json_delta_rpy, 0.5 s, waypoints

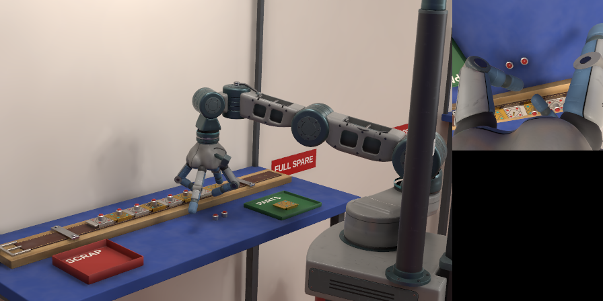R 535 -69 44, 0 0 -100, 97 22 0, 26, tips 0 -23 127, 124 0 138, 0 23 127, -124 0 137. Base. Camera -378 1567 703, 45 -85 -27, -88 -47 2

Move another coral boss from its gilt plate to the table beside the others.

{"arm": {"position": {"x": 77.4, "y": -29.4, "z": -5.0}, "rotation": {"roll": -0.2, "pitch": 0.0, "yaw": 14.3}, "thumb": {"thumb_x": 0.0, "thumb_y": -0.1, "thumb_z": 0.0}, "index": {"index_x": -0.3, "index_y": 0.0, "index_z": 0.3}, "middle": {"middle_x": 0.0, "middle_y": 0.2, "middle_z": -0.1}, "ring": {"ring_x": -0.3, "ring_y": 0.0, "ring_z": -0.3}}}
